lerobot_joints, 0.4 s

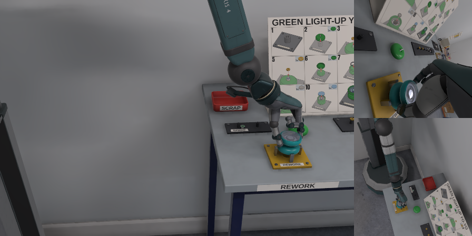R joints 6 94 67 -24 -32, 675 -73 61, 13 -34 -93, 95 32 2, 32, tips 17 14 124, 15 79 125, 6 43 66. Torso joints 938. Camera 263 -808 627, 14 83 -53, 98 -17 -2
{"j1.pos": 6.3, "j2.pos": 93.8, "j3.pos": 67.1, "j4.pos": -23.8, "j5.pos": -32.0, "grip.pos": 33, "thumb_x.pos": 16.9, "thumb_y.pos": 14.4, "thumb_z.pos": 124.2, "index_x.pos": 14.8, "index_y.pos": 78.8, "index_z.pos": 125.3, "middle_x.pos": 6.2, "middle_y.pos": 43.4, "middle_z.pos": 65.7, "t1.pos": 937.8}

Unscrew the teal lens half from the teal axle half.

{"j1.pos": 4.4, "j2.pos": 101.0, "j3.pos": 69.2, "j4.pos": -51.8, "j5.pos": -66.0, "grip.pos": 17, "thumb_x.pos": 15.6, "thumb_y.pos": 26.2, "thumb_z.pos": 123.2, "index_x.pos": 16.1, "index_y.pos": 64.7, "index_z.pos": 123.5, "middle_x.pos": 6.2, "middle_y.pos": 44.4, "middle_z.pos": 62.7, "t1.pos": 938.1}
